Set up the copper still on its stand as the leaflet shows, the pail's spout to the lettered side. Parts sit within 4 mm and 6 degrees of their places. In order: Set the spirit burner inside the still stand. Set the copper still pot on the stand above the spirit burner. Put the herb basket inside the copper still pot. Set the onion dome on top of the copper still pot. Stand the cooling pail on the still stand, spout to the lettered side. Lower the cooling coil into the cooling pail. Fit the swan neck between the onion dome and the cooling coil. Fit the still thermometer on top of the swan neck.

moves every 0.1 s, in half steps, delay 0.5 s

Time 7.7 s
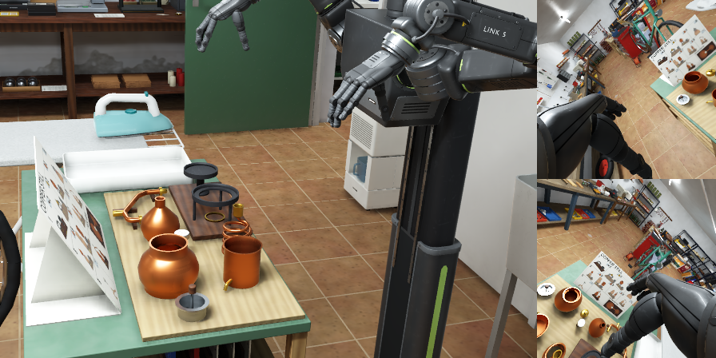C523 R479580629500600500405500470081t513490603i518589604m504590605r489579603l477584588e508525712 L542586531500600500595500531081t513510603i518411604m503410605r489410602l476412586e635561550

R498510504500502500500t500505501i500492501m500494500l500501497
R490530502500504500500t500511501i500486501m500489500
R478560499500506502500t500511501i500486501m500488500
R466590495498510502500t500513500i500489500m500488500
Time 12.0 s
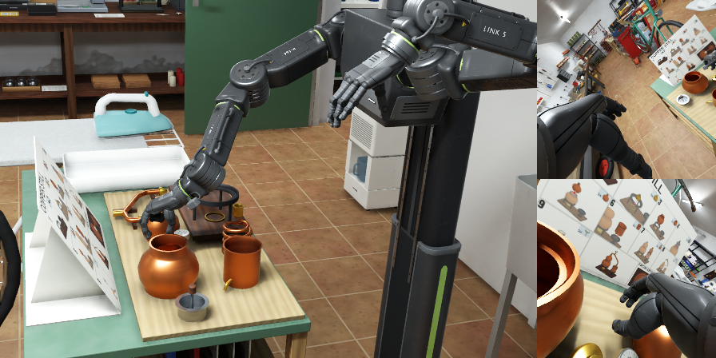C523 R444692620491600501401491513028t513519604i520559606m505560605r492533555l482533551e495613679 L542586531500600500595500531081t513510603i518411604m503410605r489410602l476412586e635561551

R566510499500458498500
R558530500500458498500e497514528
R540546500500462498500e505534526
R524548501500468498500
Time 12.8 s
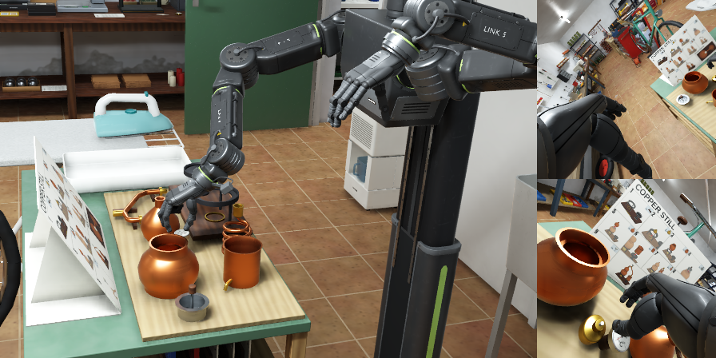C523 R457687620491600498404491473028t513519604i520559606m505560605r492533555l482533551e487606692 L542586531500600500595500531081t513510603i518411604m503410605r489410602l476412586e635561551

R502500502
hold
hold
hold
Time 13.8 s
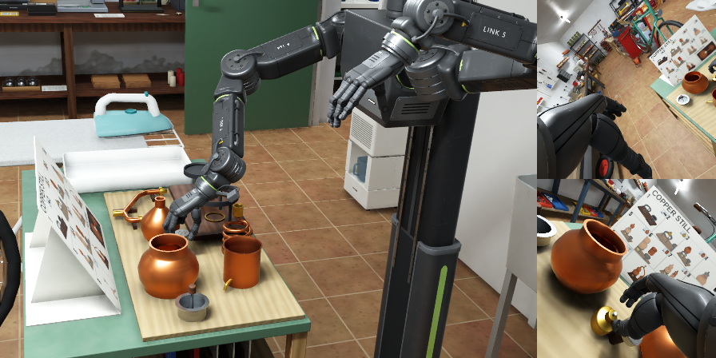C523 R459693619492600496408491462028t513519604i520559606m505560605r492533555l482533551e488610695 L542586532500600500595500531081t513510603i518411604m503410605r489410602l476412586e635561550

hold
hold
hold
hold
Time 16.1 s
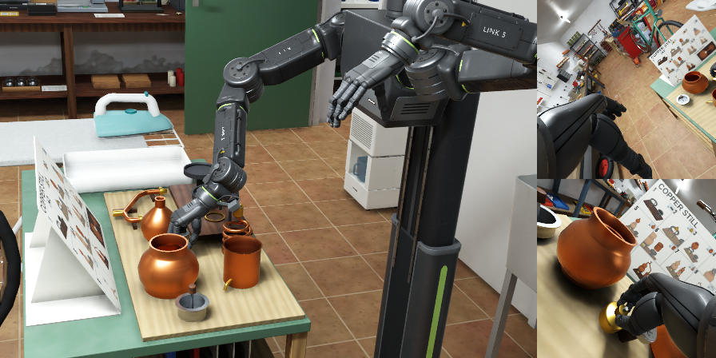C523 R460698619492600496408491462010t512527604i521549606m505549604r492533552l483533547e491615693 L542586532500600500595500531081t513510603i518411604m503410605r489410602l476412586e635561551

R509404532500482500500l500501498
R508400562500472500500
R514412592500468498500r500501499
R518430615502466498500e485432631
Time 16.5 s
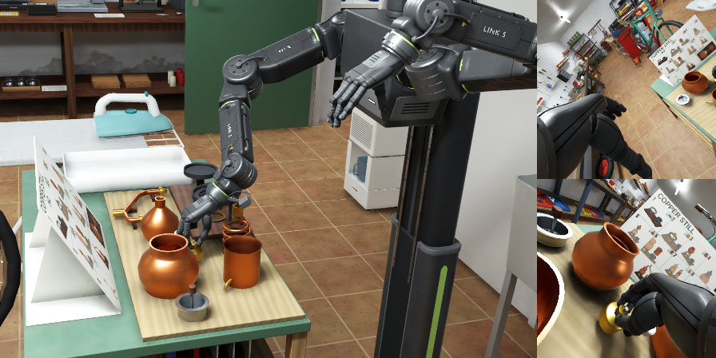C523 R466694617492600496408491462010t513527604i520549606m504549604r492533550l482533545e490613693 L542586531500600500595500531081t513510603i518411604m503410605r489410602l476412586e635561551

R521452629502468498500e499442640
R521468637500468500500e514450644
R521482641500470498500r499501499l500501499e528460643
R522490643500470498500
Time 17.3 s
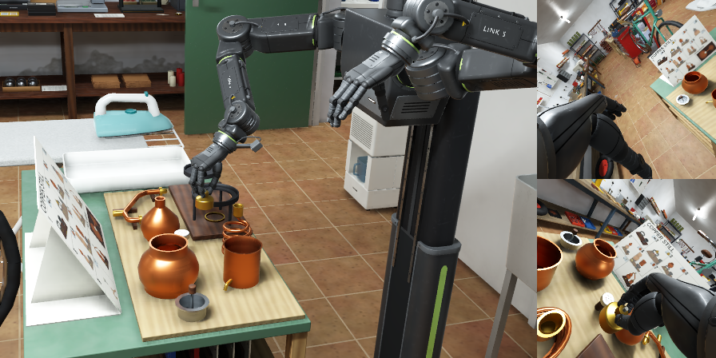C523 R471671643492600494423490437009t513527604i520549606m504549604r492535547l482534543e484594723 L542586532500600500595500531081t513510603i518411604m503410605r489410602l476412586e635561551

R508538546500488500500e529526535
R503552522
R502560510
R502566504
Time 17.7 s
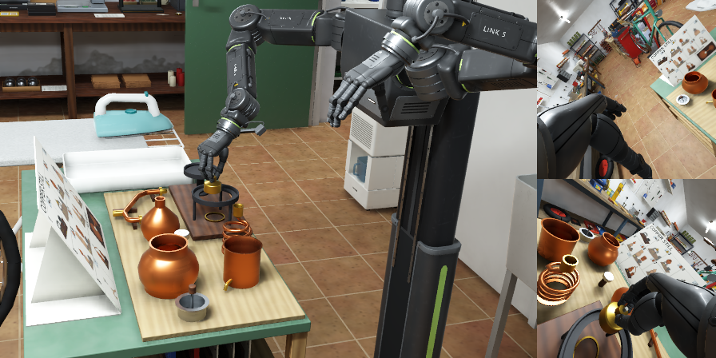C523 R474671665494600493434491425009t513527604i520549606m504549604r491535547l482535542e492590747 L542586532500600500595500531081t513510603i518411604m503410605r489410602l476412586e635561550

R502564502
R502562502
R504548502500500500500
hold
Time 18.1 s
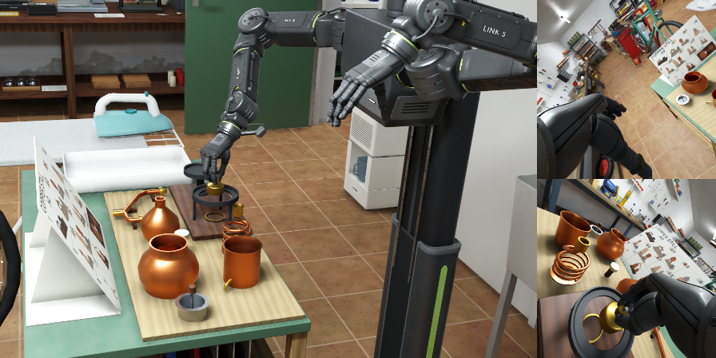C523 R475678672494600493439491421009t513527604i520549606m504549604r491535547l482535542e498593756 L542585532500600500595500531081t513510603i518411604m503410605r489410602l476412586e635561550

R502512502
hold
hold
hold
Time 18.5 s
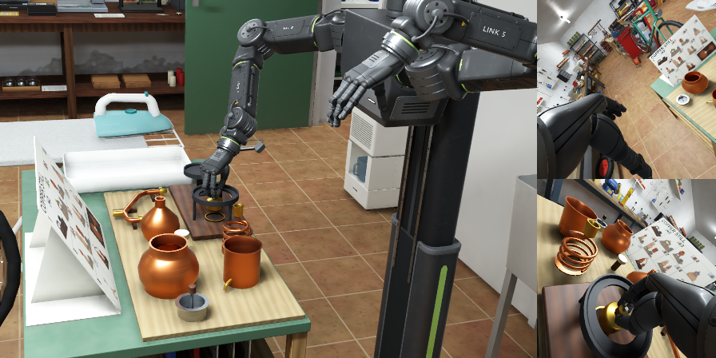C523 R475688672495600493440491421009t513527604i520549606m504549604r491535547l482535542e498601754 L542585532500600500595500531081t513510603i518411604m503410605r489410602l476412586e635561550

hold
hold
R502502498
R502508494498500498500
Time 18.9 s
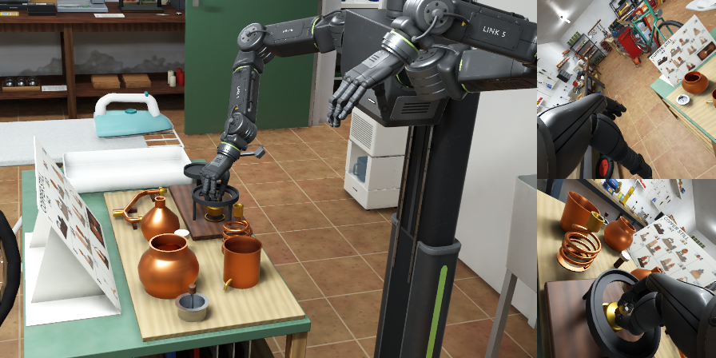C523 R475691672495600493439491421009t513527604i520549606m504549604r491535547l482535542e499603753 L542586532500600500595500531081t513510603i518411604m503410605r489410602l476412586e635561550

R502512494
R502514498
R502512500
R502512502
Rt502519493m501494498r500501500
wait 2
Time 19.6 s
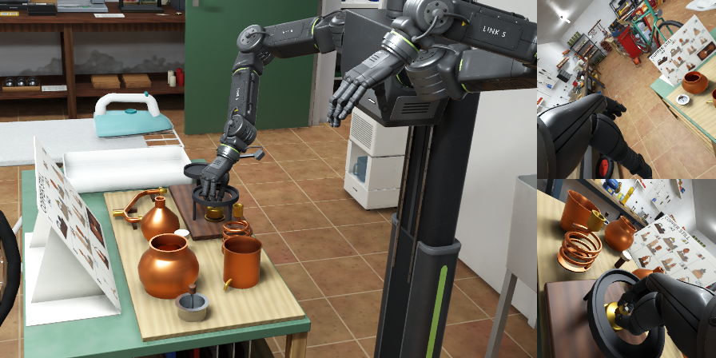C523 R475693671496600492439491421009t513527604i520549606m504549604r491535547l482535542e498605752 L542586532500600500595500531081t513510603i518411604m503410605r489410602l476412586e635561550

hold
hold
hold
hold
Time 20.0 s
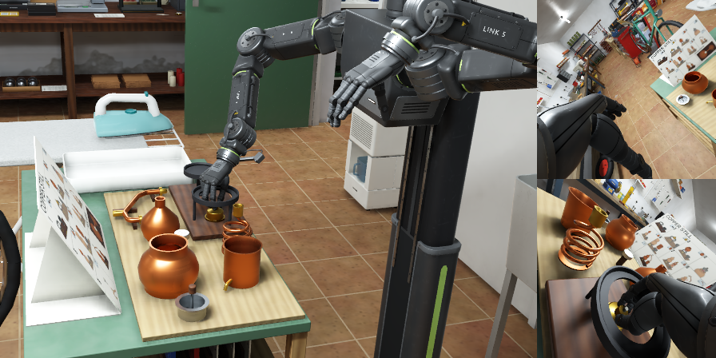C523 R475695671496600492439491421009t513527604i520549606m505549605r491536547l482535542e499606752 L542586532500600500595500531081t513510603i518411604m503410605r489410602l476412586e635561550

hold
hold
R500500500
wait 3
L498502502
L484512503502506502500
L458532506504514508500e473530471
L425558515506524512500e450554452
L387582530507534518500e423576437
L354598556507546520500e395586430
L331604591505554524500e367590431
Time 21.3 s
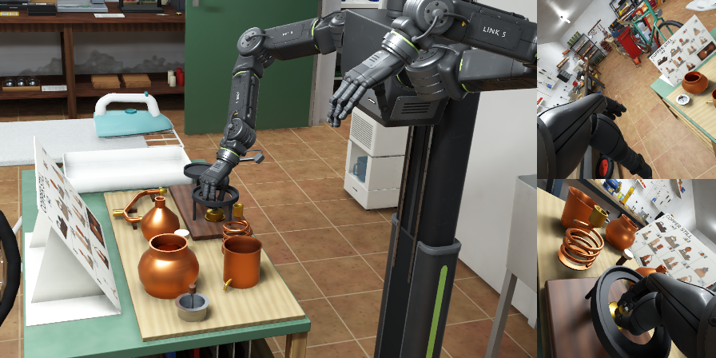C523 R475695671496600492439491421010t512527604i520549606m506549605r491536547l482535542e499606752 L542586532500600500595500531081t513510603i518411604m503410605r489410602l476412586e635561550

R502500502 L323604625501560524500e348592446
L330592653499562526500e338582460
L350578668495560524500e341566478
L380560661493554522500e358546494
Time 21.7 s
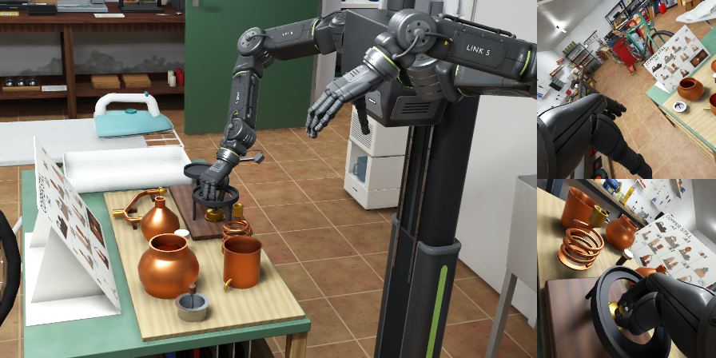C523 R475695671496600492439491421010t512527604i520549606m506549605r491536547l482535542e499606752 L531594533495600504598504520081t513510603i518411604m503410605r489410602l476412586e628568544

L415542637493544518500e386530502
L448526596495530514500e424518505
L476512553e460508504
hold
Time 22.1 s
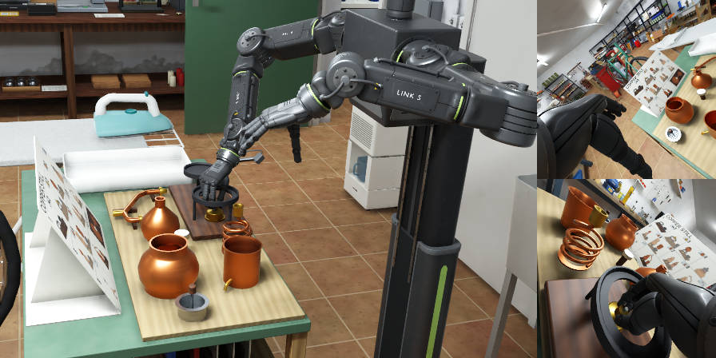C523 R475695671496600492439491421010t512527604i520549606m506549605r491536547l482535542e499606752 L502611550485599509598516488081t513510603i518411604m503410605r489410602l476412586e604583534

hold
hold
Rt504519493m499493496
hold
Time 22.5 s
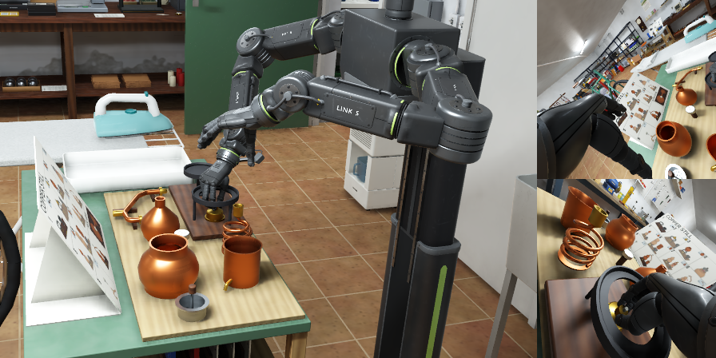C523 R475695671496600492439491421010t512527604i520549606m506549605r491536547l482535542e499606752 L485620573478597510589524462081t513510603i518411604m503410605r489410602l476412586e585589533

hold
hold
L504498502
hold
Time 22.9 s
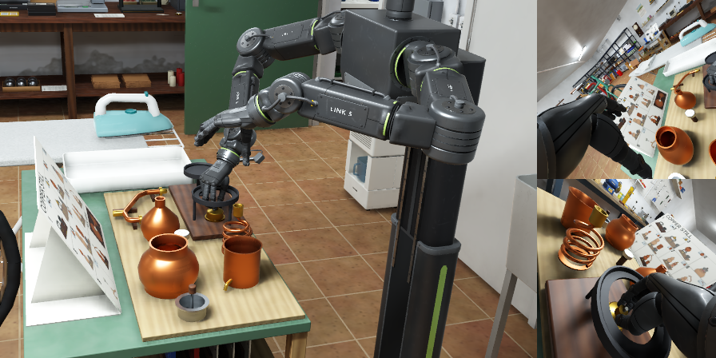C523 R475695671496600492439491421010t512527604i520549606m506549605r491536547l482535542e499606752 L484620576477597511588526459081t513510603i518411604m503410605r489410602l476412586e583590533

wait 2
Rt502515495i498490496m500495498 L502498502
Rt501505499i499496499m500498500
Rt500499500i500501500m500501500
Rt500499500i500501500m500501500
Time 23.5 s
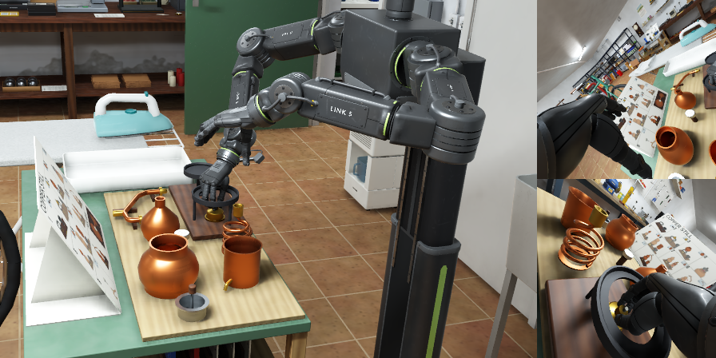C523 R475695671496600492439491421009t513527604i520549606m505549604r491536547l482535542e499606752 L484620576477597511588526459081t513510603i518411604m503410605r489410602l476412586e583590533

Rt500498500i500502500m500502500
Rt500498500i500502500m500502500
Rt500497500i500503500m500504500
Rm500503500
Rt500499500i500504499r500499504l501498502
Rt500501500m500501500r500499503l500498505
R502496500t500501500i500501499m500501500r500498506l500499503 L502502504t500498501i500502501m500503500r500503500l500502501
R502478502r500500503l500500505 L494518510502498502500t500492501i500508501m500508500r500508500l500506503
R502456502r500501503e492466504 L483540519502494504500t500489501i500512501m500512500r500512500l500508504
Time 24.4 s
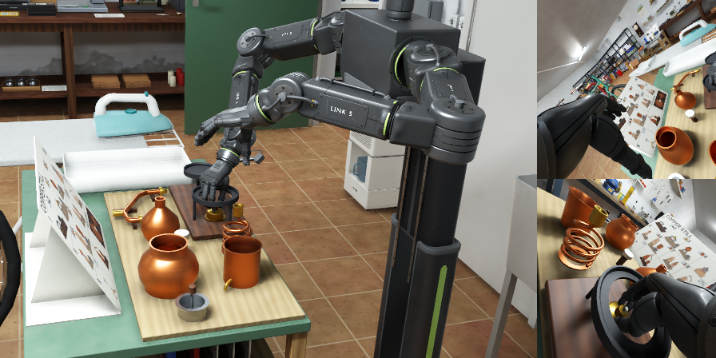C523 R475695671496600492439491421018t513523604i520553606m505553605r491536547l482535542e499606752 L484620576477597511588526459081t513510603i518411604m503410605r489410602l476412586e583590533

R502434502r500500502 L467570529502488506500t500488500i500512500m500512500r500512500
R500420502 L456596540502484508500t500488500i500511500m500512500r500512500l501506503
R498406506 L450614546504480512500t500488500i500511500m500512500r500512500l501509502
R495394514r500500501 L448622548504480512500t500486500i500512500m500512500r500512500l500513502
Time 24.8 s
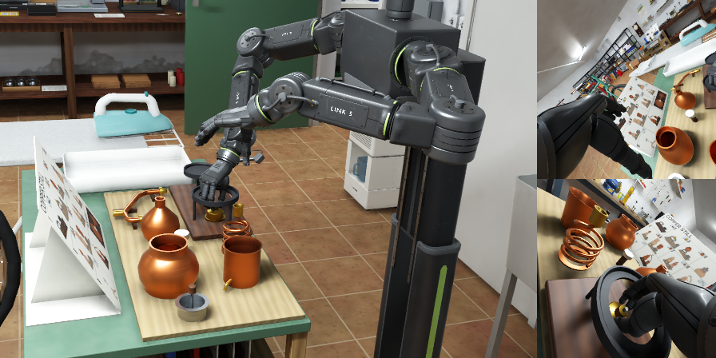C523 R475695671496600492439491421020t513523604i520556605m505555605r492534551l482533546e499606752 L484620576476597511588526460081t513509604i518412605m503412605r489412602l476413586e583590533

R487384531r500500501l501500501e526426545 L452628546505478514500t500487500i500512500m500512500r500512500l500514501
R480378547e546432562 L456630544503478514500t500489500i500511500m500511500r500511500l500511500
R470380563502500500500r500499501e563446570 L464634539503478514500t500497500i500506500m500505500r500505500l500508500
R463382573e573462569 L469630533503480514500t500497500i500503500m500504500r500503500l500504500
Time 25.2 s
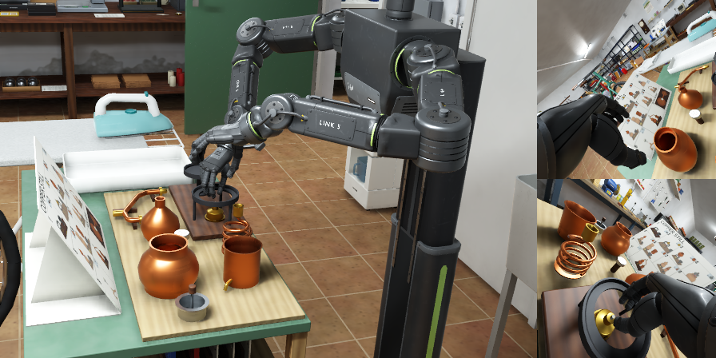C523 R475684671495600492439491421020t513523604i520556605m505555605r492535554l482533549e498600754 L478632580473596510589529466055t513494604i518428605m503427605r490427602l477422591e579594534

R457388580 L481618523500482512500t500497499i500503499l500503500
R455394584 L489598514500484510500t501485496i500509498m500505499
R453398588 L496564506t500498500i500502500m500501500
R452402592 Lt500502501i500497501m500499500
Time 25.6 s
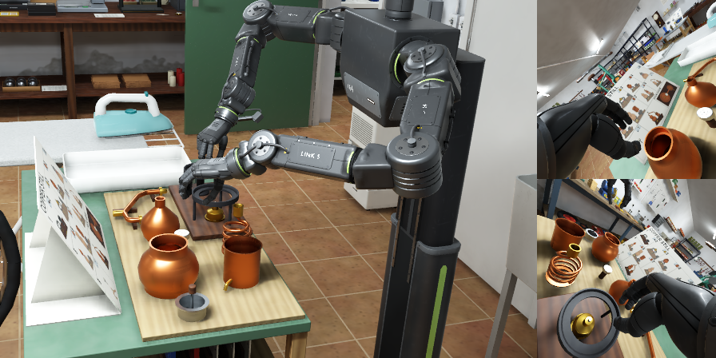C523 R472665677495600492439491421020t513523604i520556605m505555605r492535555l482533550e502588761 L469653587465593509591536478026t513480605i518442606m503442605r489442602l477438592e571609540

R452406592 L502510500i500495501
R453412590
R461426576
R468442559500500502500
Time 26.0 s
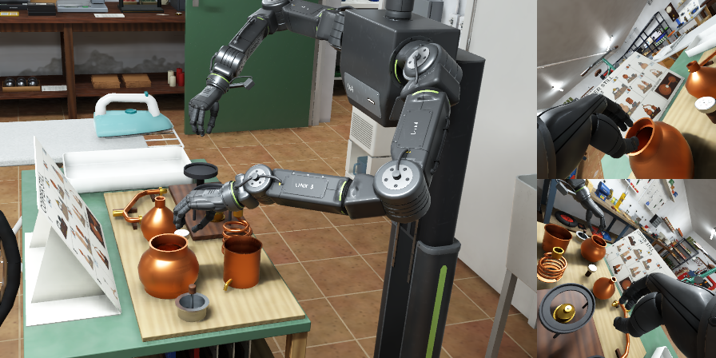C523 R465647690495600493439491421020t513523604i520555605m505555605r492534556l482533550e514582773 L465672591459591507590541486013t513472603i518448604m503445605r490443602l477442592e569626549

R481464537
hold
hold
R502496500
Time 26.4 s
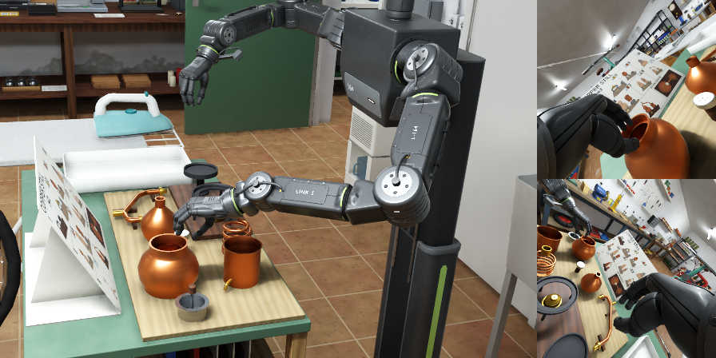C523 R457632705495600493439491421020t513523604i520555605m505555605r492534556l482533550e524582778 L465674591458591506590542488021t513477604i518444605m503444605r490443602l477442592e570630552

hold
hold
hold
hold
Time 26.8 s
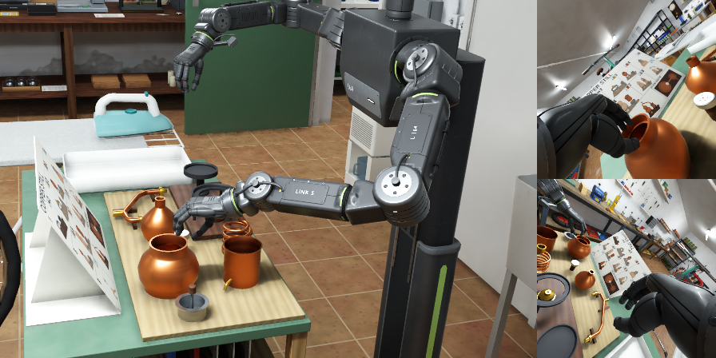C523 R453627711495600492439491421020t513523604i520556605m505555605r492534556l482533550e527583780 L465674591458591506590542488021t513477604i518444605m503444605r490443602l477442592e570630552

hold
R504498498 L502498498
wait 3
L502516498
L502532498
L502544498
L502542498
L504530498
L504516498
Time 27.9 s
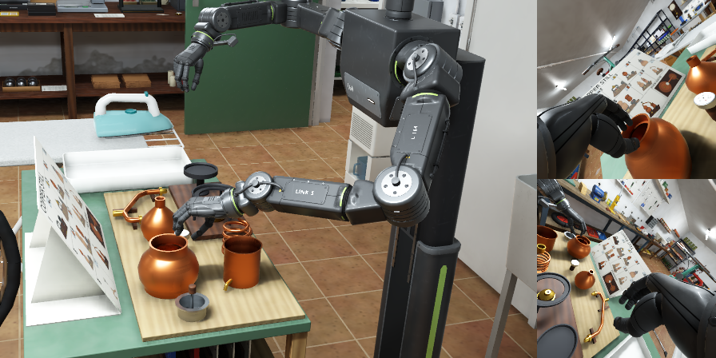C523 R453626711495600493439491421020t513523604i520556605m505555605r492534556l482533550e527583780 L465674591458591506590542488021t513477604i518444605m503444605r490443602l477442592e570630552

hold
hold
hold
hold
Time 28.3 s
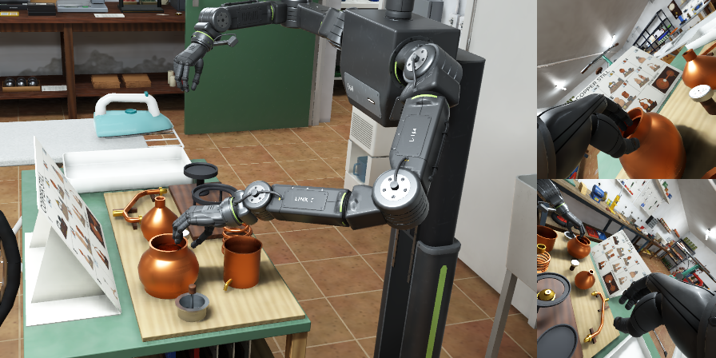C523 R453626711495600493439491421020t513523604i520556605m505555605r492534556l482533550e527583780 L465680591458591506590542488021t513477604i518444605m503444605r490443602l477442592e570632554

hold
Lt500495500i500505500m500505500r500505500l500505500
hold
Lt500495500i500506500m500505500r500505500l500506500
Lt500495500i500506500m500505500r500506500l500506500
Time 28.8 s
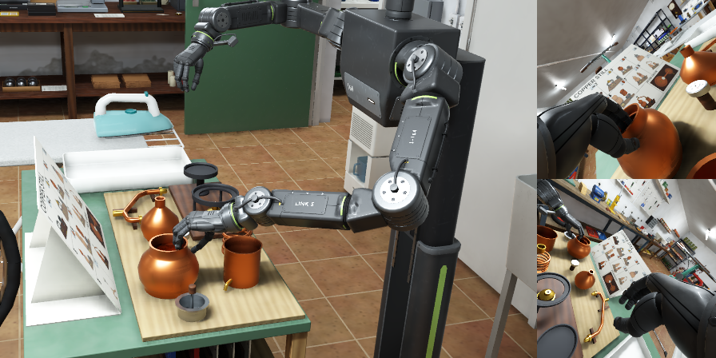C523 R453626711495600493439491421020t513523604i520556605m505555605r492534556l482533550e527583780 L465682591458591506590542488021t513477604i518444605m503444605r490443602l477442592e570633555

Lt500496500i500506500m500505500r500501500l500506500
Lt500495500i500506500m500505500l500506500
R504498498 Lt500495500i500501499m500505500l500505500
Lt499500500i500500499m500505500
Lt501484493i499513495m500504497r500503499l500504500
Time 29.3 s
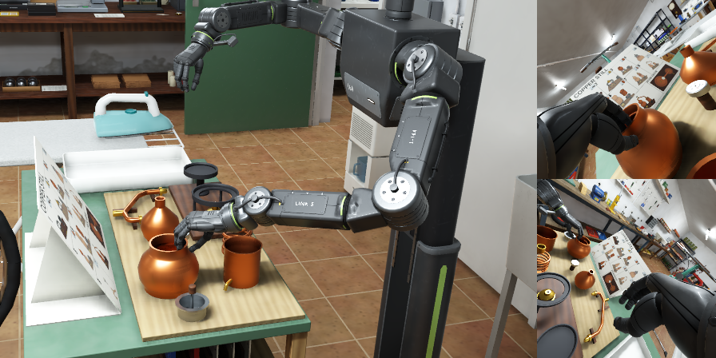C523 R453626711495600493439491421020t513523604i520556605m505555605r492534556l482533550e527583780 L465682591458591506590542488011t513472605i518449606m503449605r489447603l477448592e570633555

Lt504469483i498522491m501508495r500505498
Lt505466480i498523490m501509494r501506498
Lt503471483i498520490m501508495r501505498
L502488500t503471484i498521490
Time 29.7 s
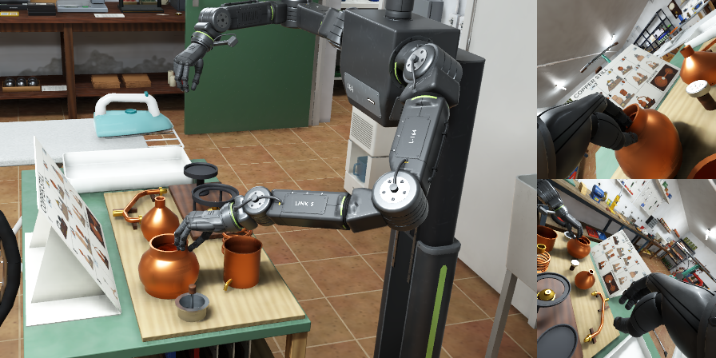C523 R453626711495600493439491421020t513523604i520556605m505555605r492534556l482533550e527583780 L465682591458591506590542488004t513469605i518452606m503454606r489448603l476455592e570633555

L502474500t503472484
L504454508t503470482i498522489m499509495
L509438522500504502500t504466479i498524488m499510495
L514426542500508504500t505463475i498527486m500511494r500505498
L520424563500510504500t505463473i498528484m502512493e492480488
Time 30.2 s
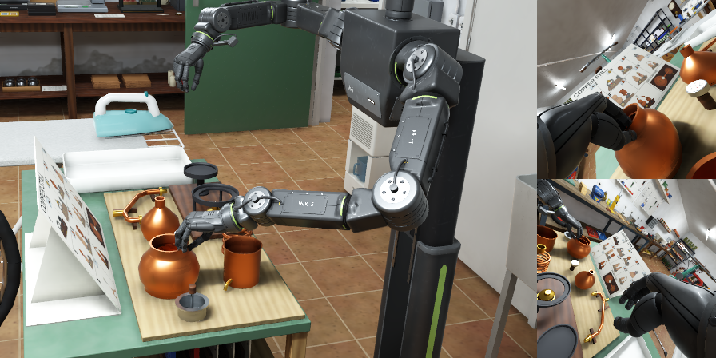C523 R453626711495600493439491421020t513523604i520556605m505555605r492534556l482533550e527583780 L465682591458591506590542488000t514466604i518453606m504455605r490449602l476458592e570633555

L525426583500512504500e486488497
L530430595500512504500e482498507
L532436601502512504500e478506513
L532438603502512504500
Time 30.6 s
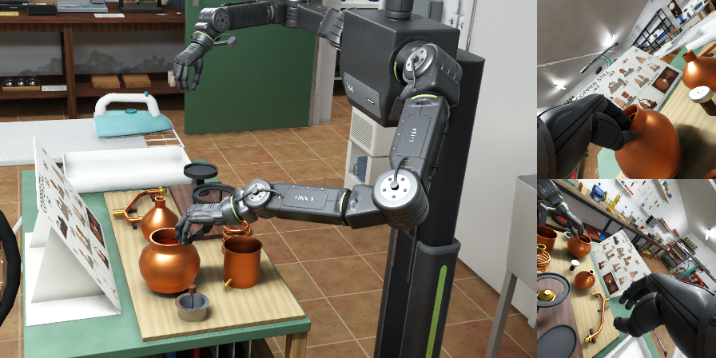C523 R453626711495600493439491421020t513523604i520556605m505555605r492534556l482533550e527583780 L465677592459591506590542488000t514465604i518453606m502455605r490450602l476458592e570631553

L532442605502512504500
L532446607500512504500t504464475
L532448607500512504500
L532448607502512504500
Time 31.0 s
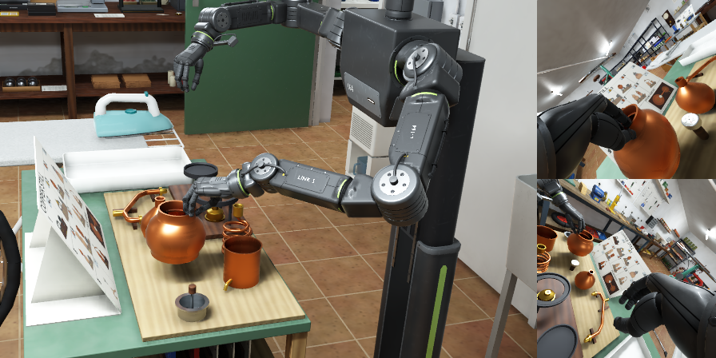C523 R453626711495600493439491421020t513523604i520556605m505555605r492534556l482533550e527582780 L468666604458590508589543482000t514465603i517453606m501456605r489451601l476458592e568629552

L532450607502512504500
L534452609502512504500e454518554
L534458611502512506500e452516560
L534462611502514506500t503464475m503512492
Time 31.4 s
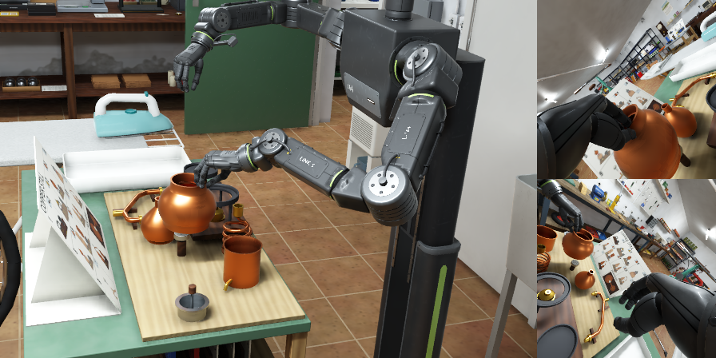C523 R453626711495600493439491421020t513523604i520556605m505555605r492534556l482533550e527583780 L473656622457590512587545477000t514464603i517453606m501456605r489451601l476458592e564631556

L534476609502516506500
L534492605502516506500
L530514591502516504500
L525534569502514504500
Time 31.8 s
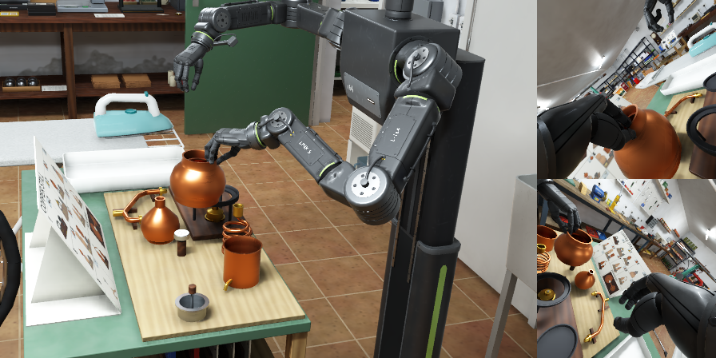C523 R453626711495600493439491421020t513523604i520556605m505555605r492534556l482533550e527583780 L478649640457589515584546472000t514464603i517453606m501456605r489451601l476458592e557635564

L516546543502510504500
L511550522502508504500
L508538508
L506522500
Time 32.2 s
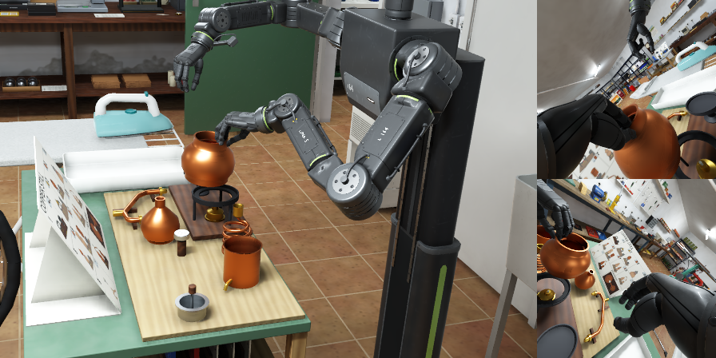C523 R453626711495600493439491421020t513523604i520556605m505555605r492534556l482533550e527582780 L482645658456588519581548465000t514464603i517453606m504456605r490451601l476458592e550638575

hold
Lt502465476i498528483m500511493
hold
hold
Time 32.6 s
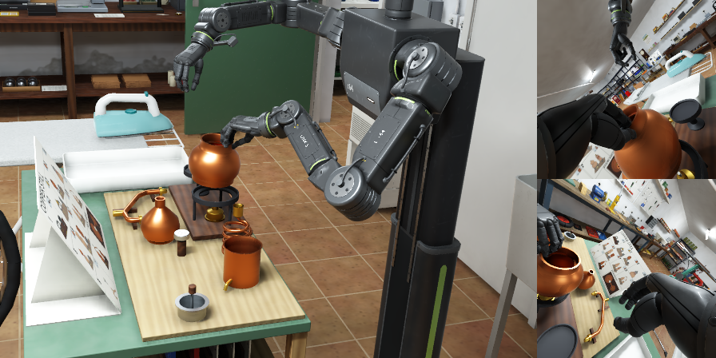C523 R453626711495600493439491421020t513523604i520556605m505555605r492534556l482533550e527582780 L485651668456587523577550461000t514464603i517453606m505456605r490451602l476458592e552643580

Lm503512493
hold
hold
L502494502496500492500e476488503
